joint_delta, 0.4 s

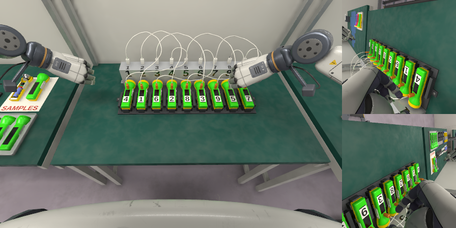R joints 67 67 -64 111 -82 61 96, 535 -240 209, 60 0 -80, -30 93 -22, 12, tips 15 27 124, 15 66 125, 7 44 74, -10 40 66, -22 39 59. L joints 95 73 -98 103 -65 54 79, 552 310 211, 60 1 -80, 28 93 22, 13, tips 15 -28 124, 16 -66 125, 6 -44 75, -10 -40 66, -21 -39 59. Torso joints 704. Base. Head 0 55. Camera 122 0 605, 57 0 -82, 0 -100 0

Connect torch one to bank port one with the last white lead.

R471600532474600520368501t500499500i500500500m500500500r500500500l500500499 L503572510555503523491502t500501500i500499500m500500500r500500499l500500499 B500500500
